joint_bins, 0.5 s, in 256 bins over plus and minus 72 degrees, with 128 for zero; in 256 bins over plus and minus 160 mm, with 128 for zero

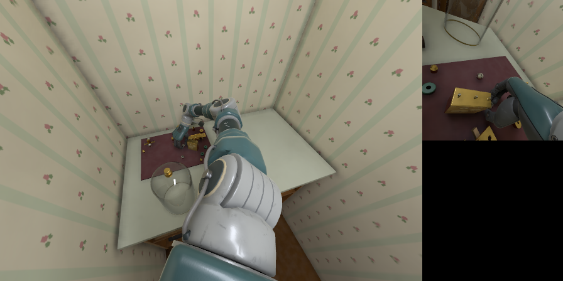R joints 36 70 -63 44 135 -71 -114, 403 -551 25, 0 0 -100, 42 91 0, 20, tips 15 30 124, 24 65 125, 6 64 125, -10 40 66, -21 39 60. Torso joints 817. Base. Head -73 49. Camera 76 -82 695, 20 -63 -75, -95 -30 0

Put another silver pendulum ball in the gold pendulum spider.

128 128 128 128 128 128 128 0 128 130 128 128 125 128 128 123 128 128 128 128 128 128 128 128 128 128 128 128 128
